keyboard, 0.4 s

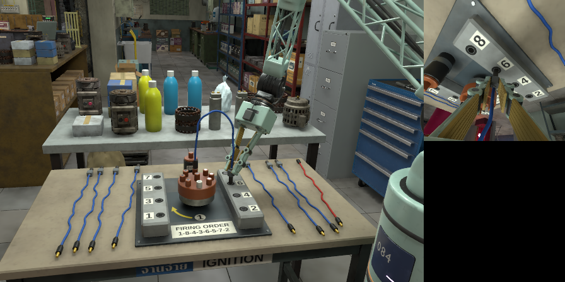R 94 530 1150, -40 82 -41, 75 3 -67, 20. Base. Camera 655, 1 35 94, 100 -3 0

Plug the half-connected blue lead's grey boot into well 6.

> f8 x20
